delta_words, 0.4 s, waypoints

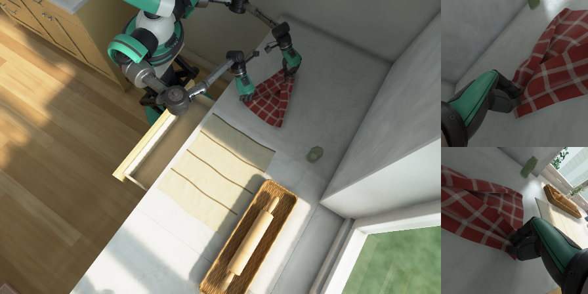R 109 1151 709, 0 100 1, 51 0 -86, 0, tips 15 35 125, 21 51 126, 4 50 126, -12 48 122, -28 49 109. L 315 1149 844, 1 100 -1, -69 1 72, 0, tips 15 -36 125, 21 -52 126, 4 -49 127, -13 -48 122, -28 -49 110. Base. Camera 2082, -2 93 36, 100 2 0

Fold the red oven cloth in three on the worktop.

R right 2 up 37 near 3 tipaway 0 close 1t502521492i499488495m501492496r500500500l500500500 L left 14 up 38 away 9 tipaway 0 open 1t502479492i499510496m501507496r500501500l500499500 B500500500
